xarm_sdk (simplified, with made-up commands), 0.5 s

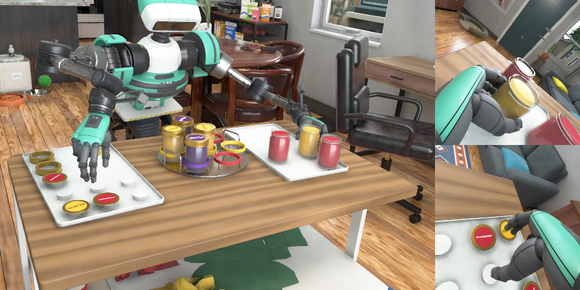R 648 -526 85, 0 0 -100, 64 -77 0, 72, tips 15 4 125, 23 91 126, 6 91 125, -10 40 66, -21 39 60. L 744 172 57, 41 -88 -24, -91 -42 0, 60, tips 15 -10 125, 21 -85 126, 4 -85 125, -13 -85 121, -26 -80 109. Base. Camera 1612 -966 580, -70 60 -37, 63 77 6
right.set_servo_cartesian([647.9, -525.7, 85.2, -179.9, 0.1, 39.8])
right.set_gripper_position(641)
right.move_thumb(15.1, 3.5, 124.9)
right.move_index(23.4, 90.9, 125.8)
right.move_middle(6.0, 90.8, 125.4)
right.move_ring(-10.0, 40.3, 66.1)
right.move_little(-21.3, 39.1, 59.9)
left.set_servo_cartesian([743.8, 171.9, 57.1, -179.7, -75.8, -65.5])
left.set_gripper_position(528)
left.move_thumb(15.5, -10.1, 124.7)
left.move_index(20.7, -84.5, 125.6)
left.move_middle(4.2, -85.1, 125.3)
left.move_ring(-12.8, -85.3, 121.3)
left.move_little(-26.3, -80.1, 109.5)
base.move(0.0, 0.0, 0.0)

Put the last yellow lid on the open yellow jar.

right.set_servo_cartesian([683.1, -600.6, 62.6, -180.6, 0.2, 34.8])
right.set_gripper_position(644)
right.move_thumb(15.3, 2.5, 125.1)
right.move_index(23.4, 91.1, 125.8)
right.move_middle(6.0, 91.0, 125.4)
right.move_ring(-10.1, 40.6, 66.0)
right.move_little(-21.0, 39.2, 59.9)
left.set_servo_cartesian([744.2, 172.2, 56.7, -180.4, -75.9, -64.8])
left.set_gripper_position(396)
left.move_thumb(18.0, -49.8, 114.6)
left.move_index(20.2, -61.7, 122.6)
left.move_middle(4.4, -71.6, 123.3)
left.move_ring(-12.7, -79.4, 121.4)
left.move_little(-27.3, -80.6, 109.4)
base.move(0.1, 0.0, 0.0)
